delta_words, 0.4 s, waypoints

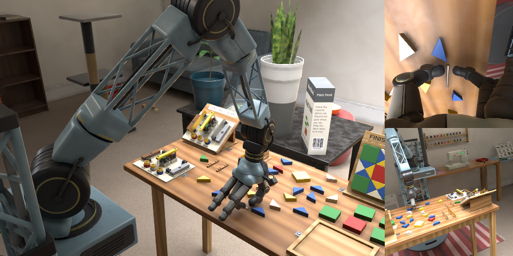R 166 738 989, -9 99 -6, -85 -11 -52, 16, tips 0 -21 158, 30 124 157, 0 18 160, -30 123 159. Base. Camera 754, -1 41 91, 100 2 0

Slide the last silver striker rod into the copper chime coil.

R down 9 tipaway 0 open 1t500501500i500499501m500500500r500503497 B500500500
